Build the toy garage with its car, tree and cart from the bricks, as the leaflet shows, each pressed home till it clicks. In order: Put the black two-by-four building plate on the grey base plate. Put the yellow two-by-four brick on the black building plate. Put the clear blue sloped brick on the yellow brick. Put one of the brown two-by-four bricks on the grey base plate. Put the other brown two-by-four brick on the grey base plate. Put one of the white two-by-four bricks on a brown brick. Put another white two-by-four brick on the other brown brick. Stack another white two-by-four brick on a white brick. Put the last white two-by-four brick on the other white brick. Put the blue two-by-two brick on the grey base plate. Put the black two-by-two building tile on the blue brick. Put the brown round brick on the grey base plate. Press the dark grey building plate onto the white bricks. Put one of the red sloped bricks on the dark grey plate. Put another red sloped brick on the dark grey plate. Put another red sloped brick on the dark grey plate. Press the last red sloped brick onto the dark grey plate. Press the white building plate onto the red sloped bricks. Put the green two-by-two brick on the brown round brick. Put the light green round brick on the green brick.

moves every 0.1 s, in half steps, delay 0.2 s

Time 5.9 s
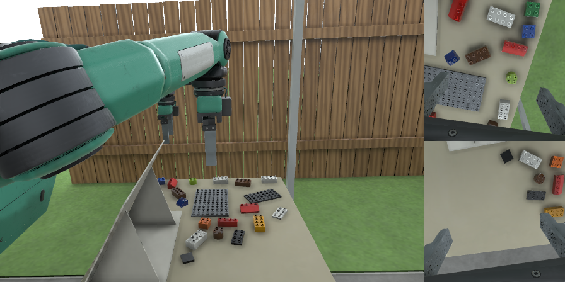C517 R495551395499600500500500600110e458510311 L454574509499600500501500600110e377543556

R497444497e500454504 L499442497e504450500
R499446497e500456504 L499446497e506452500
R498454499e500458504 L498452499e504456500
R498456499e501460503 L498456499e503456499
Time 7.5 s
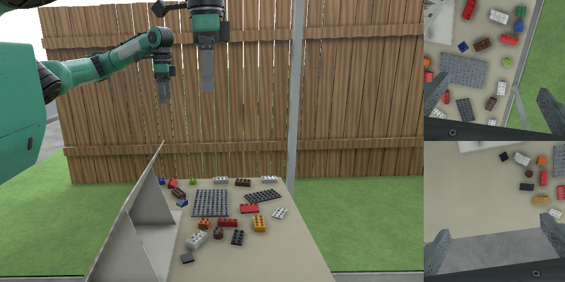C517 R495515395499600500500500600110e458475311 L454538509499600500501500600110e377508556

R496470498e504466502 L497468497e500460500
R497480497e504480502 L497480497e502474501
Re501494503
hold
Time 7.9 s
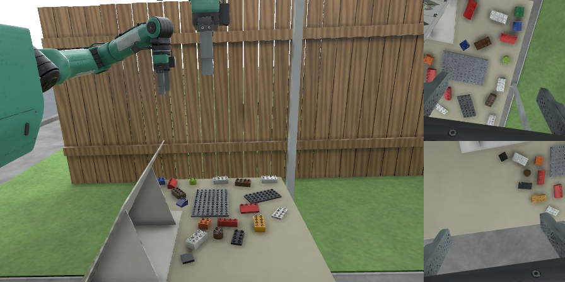C517 R495508395499600500500500600110e458465311 L454530509499600500501500600110e377499556

hold
R496496498
hold
B501502500
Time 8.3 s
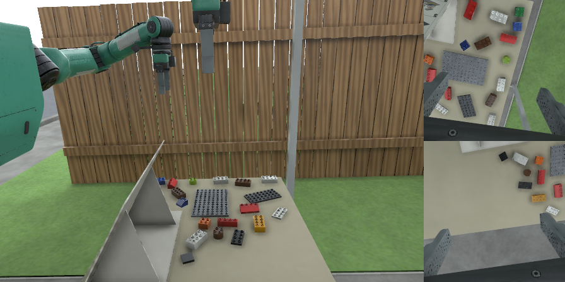C517 R495508395499600500500500600110e458465311 L454531509499600500501500600110e377499556

B505511500
B511524500
B517537500
B522547500
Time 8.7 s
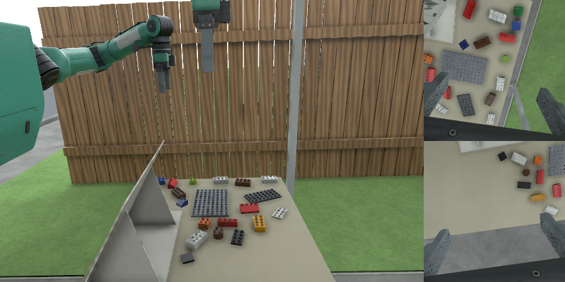C517 R496507398499600501500499600110e460465315 L456529512500600501501499600110e379499561

B525553500
B525554500
B523550500
B519542500
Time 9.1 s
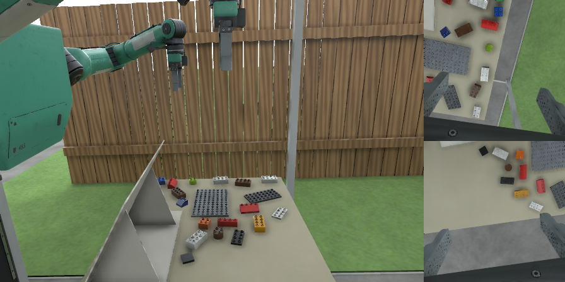C517 R507508421499600500500500600110e470465337 L467531536499600500501500600110e389499582

B514531500
B508517500
hold
hold
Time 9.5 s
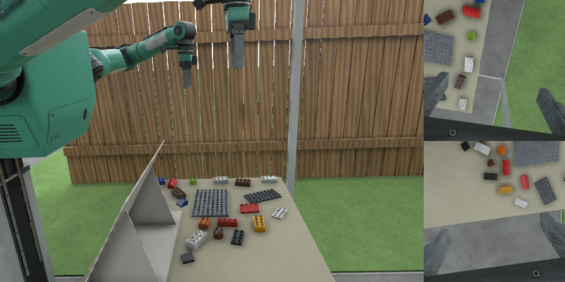C517 R513508435499600500500500600110e476465348 L473531549499600500501500600110e395499594

hold
hold
hold
hold
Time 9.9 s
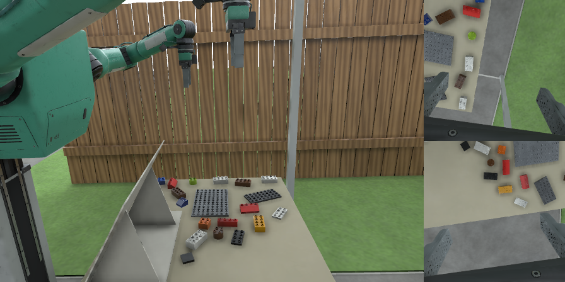C517 R513507433499600500500500600110e476465350 L472530548500600500501500600110e395499595

hold
hold
L500504485500496500500
L506516474500492500500
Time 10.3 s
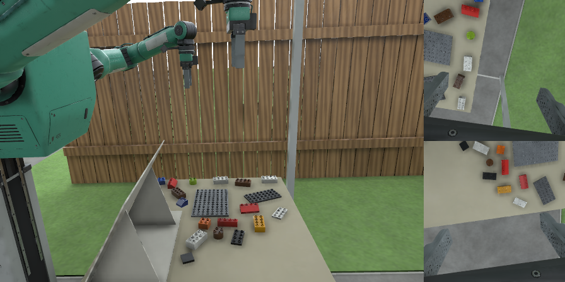C517 R513508434499600500500500600110e476465350 L473530549499600500501500600110e395499596

L515532454500486500500
L522546433500480500500
R499500497 L526560411500474500500
L530568398501470498460
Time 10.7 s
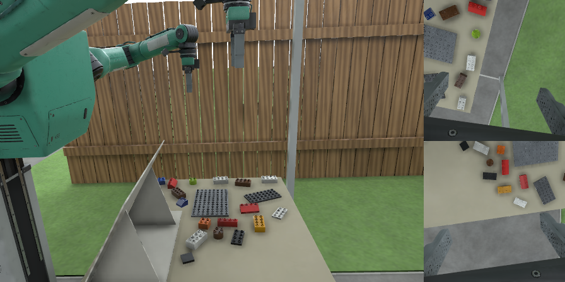C517 R513508434499600500500500600110e476465350 L476537540499600500491500600110e402496595

L531570394501468498460e597460471
L533572395498468499460e608464459
L533572395498468499460e614472450
L531574394499468497467e619484439
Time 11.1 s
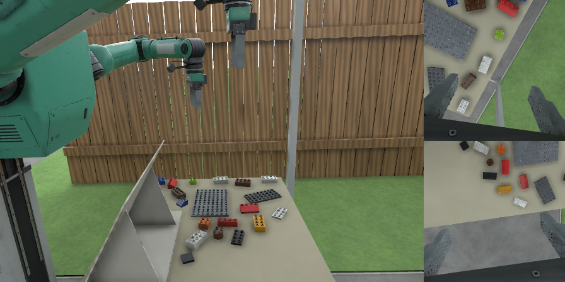C517 R513508434499600500500500600110e477465350 L482552519499600501469499595069e421488589

L533572395499468497500e618494430
L534574393499466497500e617504423
L532572392498466499500e610510418
L532572392498468499500
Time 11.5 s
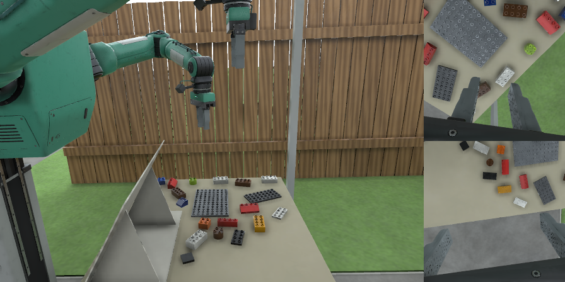C517 R513508434499600500500500600110e477465350 L489566500499600500450499587036e440485579

L533572395499468497500
L533574395499468497500
R496498498 L533574395499466497500e581544395
L534574393500466500500
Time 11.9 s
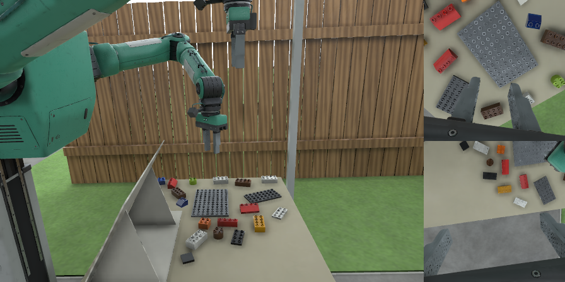C517 R513508434499600500500500600110e476465350 L496584476500600500429499571036e466492556

L534572393500468500500
L533572395499468497500
L533574395499466497500e542562390
L534572399499468497500e535562387
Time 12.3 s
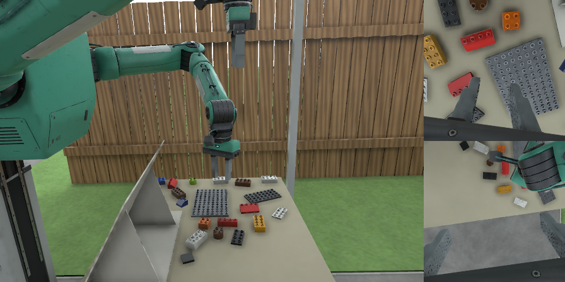C517 R513508434499600500500500600110e476466350 L503598456499600501416499554036e477499539

L532568403499470497500e524564391
L527566414501472498500e514562404
L523550436501478498500
L513542460501486498500
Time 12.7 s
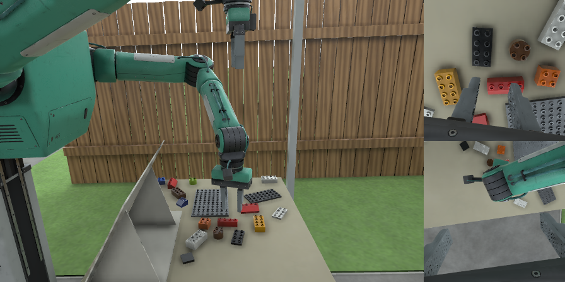C517 R513508434499600500500500600110e477465350 L509613436500600500406499534036e484512516

L507526483
L502516496
L501506503498500499500
L499502502
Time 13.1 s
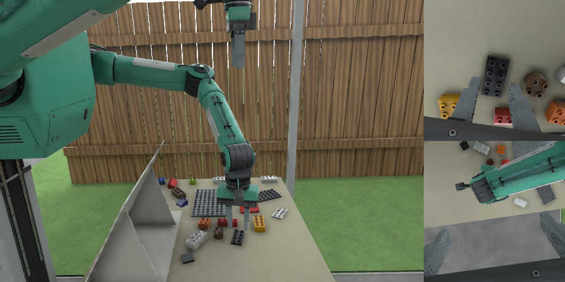C517 R513508434499600500500500600110e476465350 L512622428500600501403500526036e485521505

hold
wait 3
L497496501
hold
L497496501
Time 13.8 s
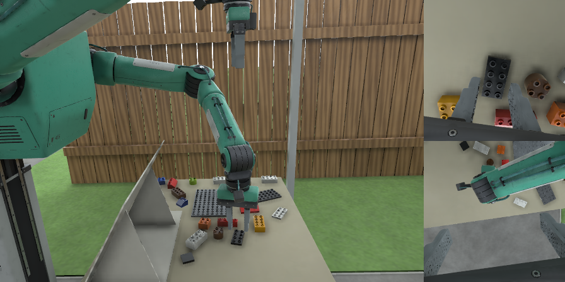C517 R513508434499600500500500600110e476465350 L512622428500600500403500526036e485521505

hold
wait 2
L498510504
L497522507
L497528507
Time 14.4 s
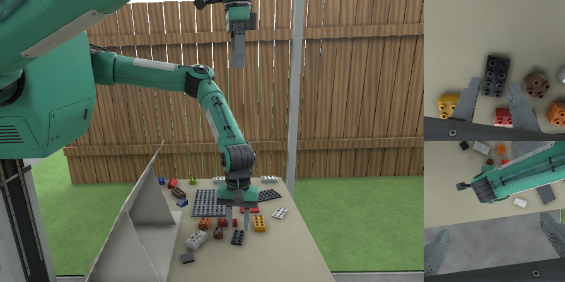C517 R513508434499600500500500600110e476465350 L512622428500600500403500526036e485521505

L498526504
L497518501
L496512500
hold
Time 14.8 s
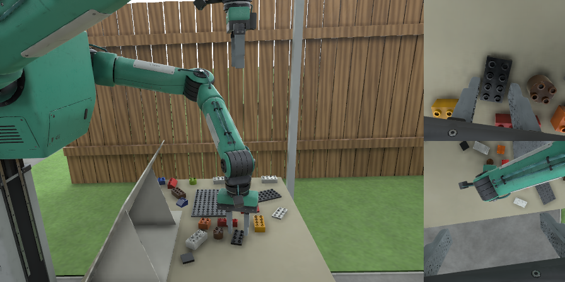C517 R513508434499600500500500600110e476465350 L512627429500600500403500526036e484525505

L498500499500500500464
L500498500
hold
hold
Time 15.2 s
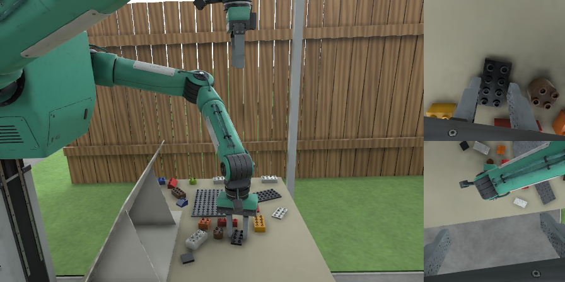C517 R513508434499600500500500600110e476465350 L512629429500600500403500526025e484526505

L497496501
L497484501e503486499
L497468501
L494456508500506500500
L486454522500516500500
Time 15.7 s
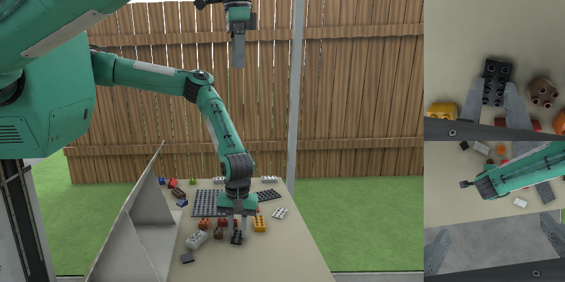C517 R513508434499600500500500600110e476465350 L512628429500600500403500526025e484525505

L478462552500532500500
L465478579500548500500e491472572
L455490603500562500500e484470591
L448496615500572500500e476470598
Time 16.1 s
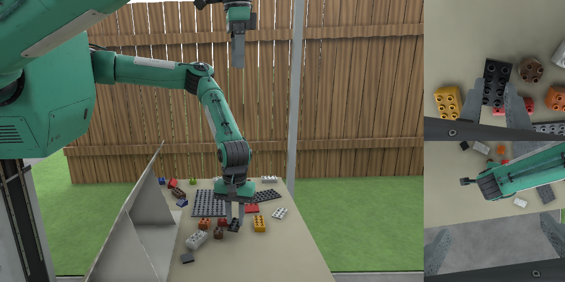C517 R513508434499600500500500600110e476465350 L510620434500600500407500537025e485518512

L444500622502576501500e468474602
L444500624502578501500e459480602
L444500624502578501500e447494612
L445500620502574501500e432512617
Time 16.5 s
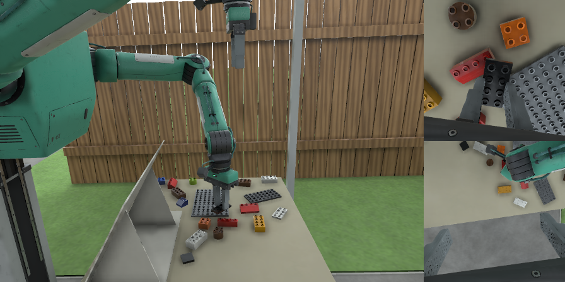C517 R513508434499600500500500600110e476465350 L500619458501600500436501577025e480511533

L451500607502566501500e431514601
L460502590502556501500e439510578
L470516561502540501500e454522552
L483520534502524501500e474522526
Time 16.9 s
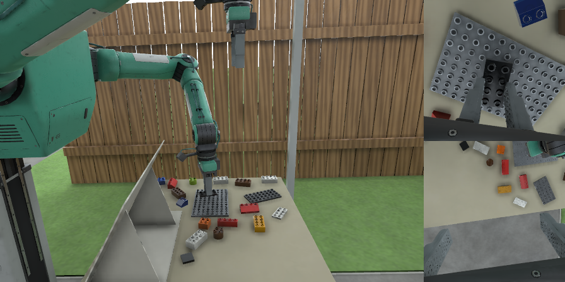C517 R513507434499600500500500600110e476465350 L489619483500600500484500599025e466511556

L492522514
L498516504
hold
hold
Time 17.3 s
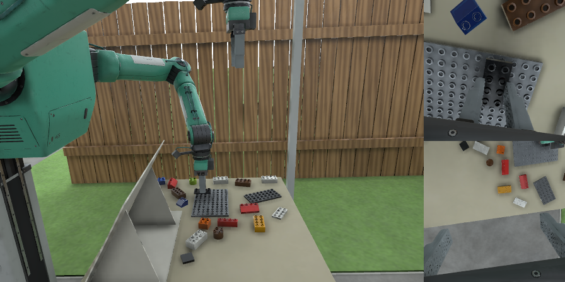C517 R513508434499600500500500600110e476465350 L485623492500600500505500600025e459515564

hold
hold
L499498497
L498498495
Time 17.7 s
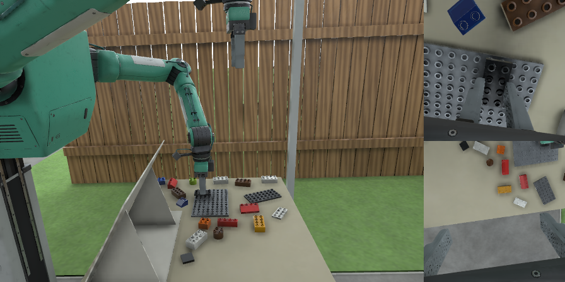C517 R513508434499600500500500600110e477465350 L485624492500600501504499600025e459515564

hold
hold
hold
L499506497
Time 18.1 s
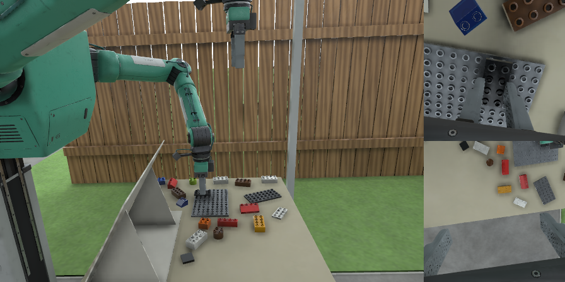C517 R513508434499600500500500600110e477465350 L485624492500600501504499600025e460515564

L499512497
L499514497
L499512497
L499502497
L498496499
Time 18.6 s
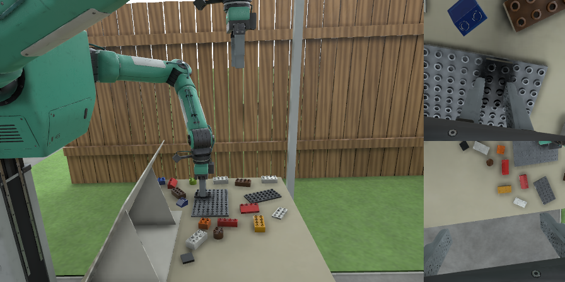C517 R513508434499600500500500600110e477465350 L485626491500600501504499600025e460517563

L498504499
L499512497
L499518497
L498522499
L498520499
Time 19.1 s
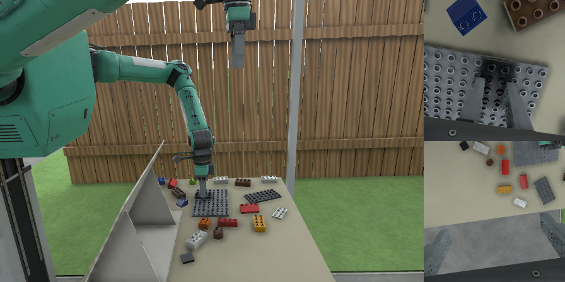C517 R513508434499600500500500600110e477465350 L485627491500600501504499600025e460518562

hold
hold
L498508499
L498502499500500500510
L498500499500500500509
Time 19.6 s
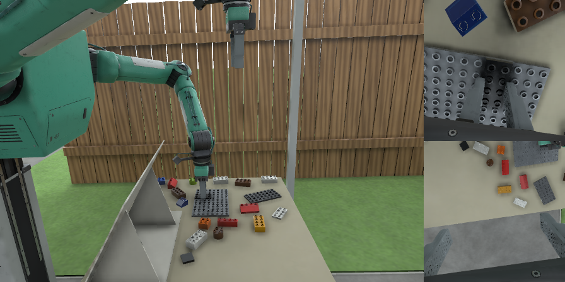C517 R513508434499600500500500600110e477465350 L485628491500600501505499600025e460518562

hold
hold
L498498499
L498486499
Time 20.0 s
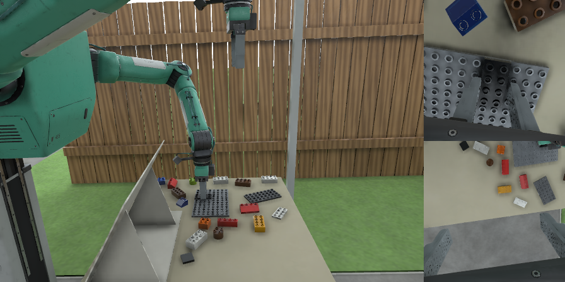C517 R513508434499600500500500600110e477465350 L485628491500600501505499600034e460518563

L499474497
L504462491e505480498
L513458479500502500500e513478490
L536464456e532486466
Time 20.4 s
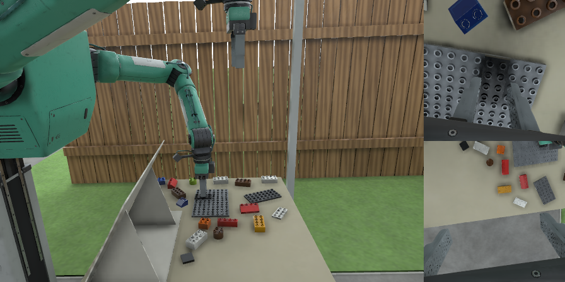C517 R513508434499600500500500600110e476465350 L485623491500600501504499600034e460516563

L557478437500502500540e548496442
L573490418500502500540e559506421
L582494408500502500540e559512410
L583498407500502500519e555516406
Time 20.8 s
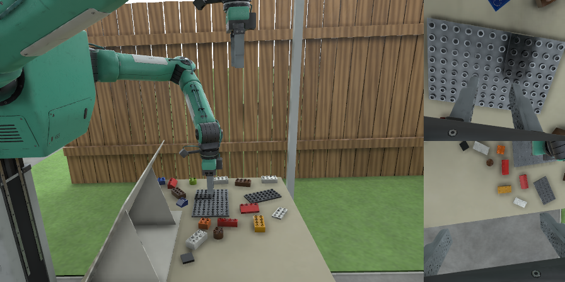C517 R513508434499600500500500600110e476465350 L494618481500600501506499600049e465514557

L583498407e547520403
L583498407e543520399
L582498408499502497500
L575500419
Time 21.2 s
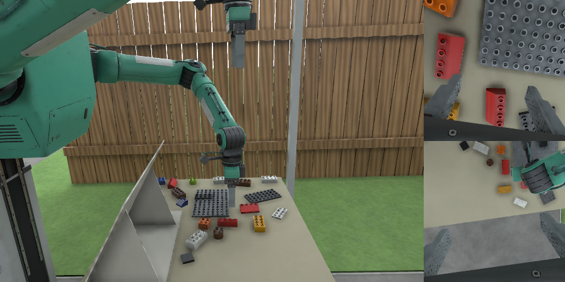C517 R513508434499600500500500600110e476465350 L512618462499600501507499600079e477517538

L564500429
L544506451
L525514471
L510514491
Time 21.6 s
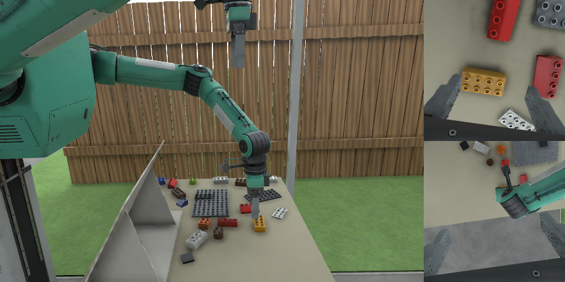C517 R513508434499600500500500600110e476465350 L528619444500600500508500600079e483522515

L501512498500502500500
L497506501
hold
hold
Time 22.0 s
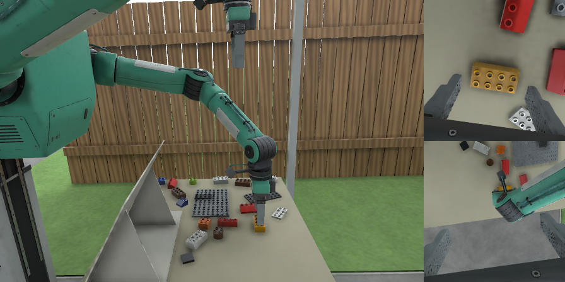C517 R513508434499600500500500600110e476465350 L530622443500600500509500600079e483524513

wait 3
L499498502
hold
hold
L497498501
hold
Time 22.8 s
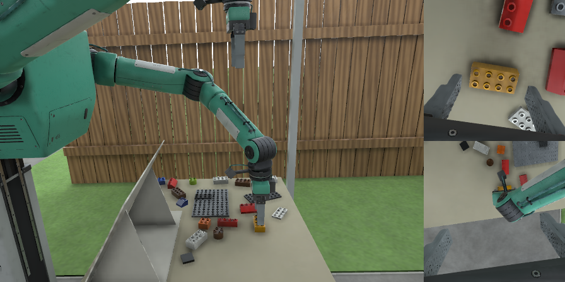C517 R513508434499600500500500600110e476465350 L530622443500600500509500600079e483525513

L497500501
L498510499
L501522498
L499528497e500516480
L498528499
L497518501
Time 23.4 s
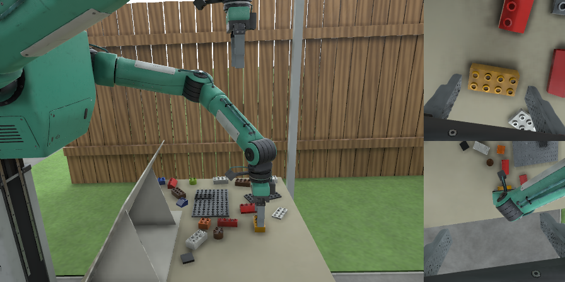C517 R513508434499600500500500600110e476465350 L530625443500600500509500600079e483527511

L497510501500500500460
L500502500500500500460
L498500499500500500460
L498498499500500500490
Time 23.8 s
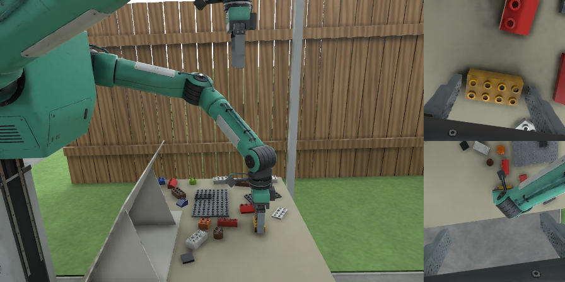C517 R513508434499600500500500600110e476465350 L530629443500600500509500600063e483528510

L498496499500500500490
L498486499500500500490
L496470500
L492458508499504497500
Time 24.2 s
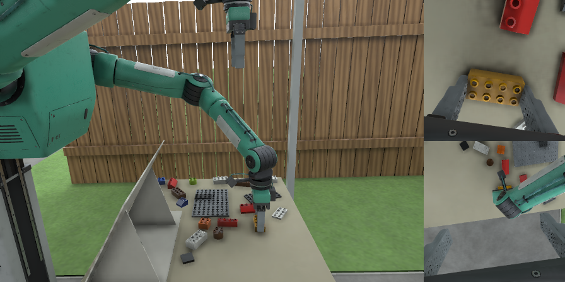C517 R513508434499600500500500600110e476465350 L530628443500600500509500600062e483528510

L485454515500512500500
L469462533500528500500
L452474547500546500500e492470560
L436486564500560500500
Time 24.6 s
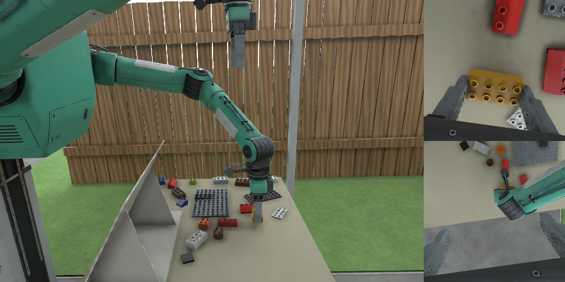C517 R513508434499600500500500600110e476465350 L528621445500600500515500599062e483524515

L428492574500568500500
L424496579502572501500
L423498580502574501500e470476576
L424498579502572501500e467474573
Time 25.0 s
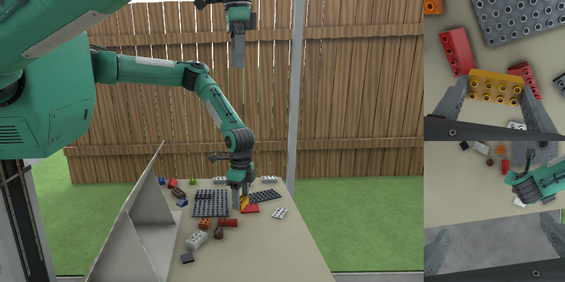C517 R513508434499600500500500600110e476465350 L513618461501600500562499579062e478517535

L423498580502572501500e463474573
L421500580502572501500
L425498575502570501500
L433500567502564501500e450502568
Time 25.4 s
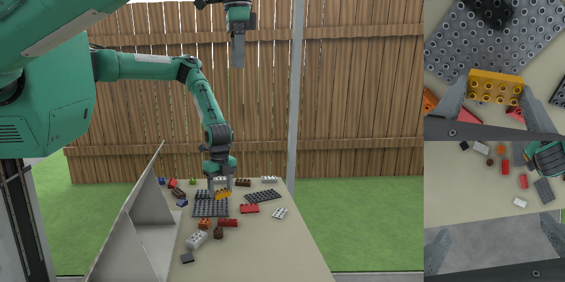C517 R513508434499600500500500600110e476465350 L499618476501600500590499543062e472512547

L446504557502552501500e451512560
L462514538500536500500
L478522521500520500500
L491520507502508501500
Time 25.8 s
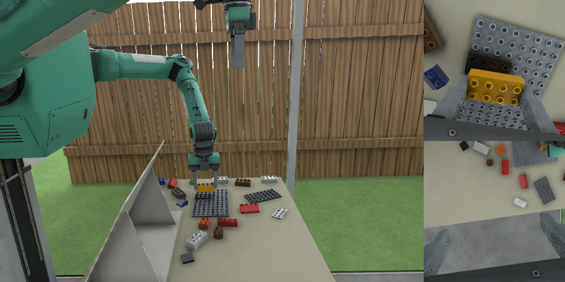C517 R513508434499600500500500600110e476465350 L486619490501600500600499501062e462511562

L496514500
hold
hold
hold
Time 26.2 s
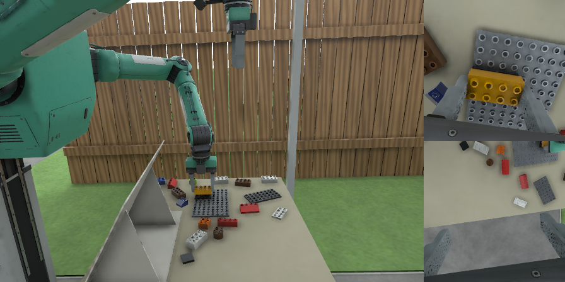C517 R513508434499600500500500600110e477465350 L484623492500600501600500495062e460513563

hold
hold
L500498496
hold
hold
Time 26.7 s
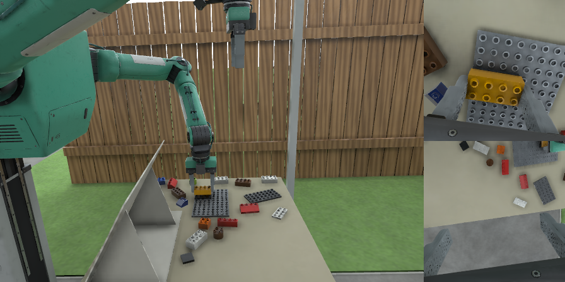C517 R513508434499600500500500600110e477465350 L484623492500600501600500495062e460514563

hold
L499502497
L498506495
L498510495
L499510497
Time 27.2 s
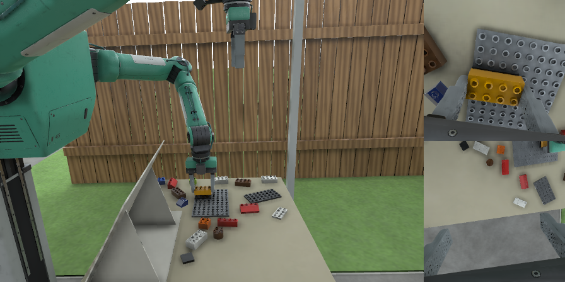C517 R513508434499600500500500600110e476465350 L485623491500600500600500495062e461514563

L498502499
L496496498
L496502498
L498512499
